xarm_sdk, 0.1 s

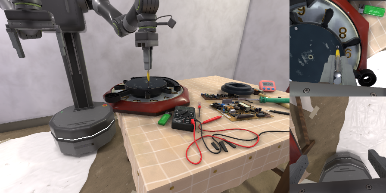R 599 26 782, 0 0 -100, 0 -100 0, 110. L 658 383 718, -1 0 -100, 74 -68 -1, 10. Camera 1150 207 795, -89 28 -36, 32 95 -3
right.set_servo_cartesian([598.7, 25.6, 782.4, 179.9, 0.1, 0.0])
right.set_gripper_position(850)
left.set_servo_cartesian([658.0, 383.4, 717.9, -179.6, 0.2, 47.4])
left.set_gripper_position(81)

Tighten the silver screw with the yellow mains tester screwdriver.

right.set_servo_cartesian([598.7, 25.6, 782.3, 179.9, 0.2, 0.0])
left.set_servo_cartesian([658.0, 383.6, 716.5, -180.1, 0.0, 22.4])
left.set_gripper_position(10)
